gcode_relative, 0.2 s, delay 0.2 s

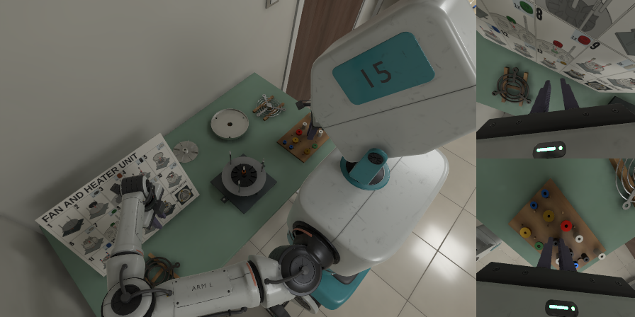R 336 -328 850, 0 0 -100, 64 -77 0, 15. L 459 363 910, 0 0 -100, 56 -83 0, 26. Camera 59 388 1809, 37 -37 -85, -71 -71 0

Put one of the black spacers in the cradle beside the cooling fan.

T1 G91 G1 X0.2 Y14.4 Z18.9 A0.0 B0.0 C0.0 S0.0
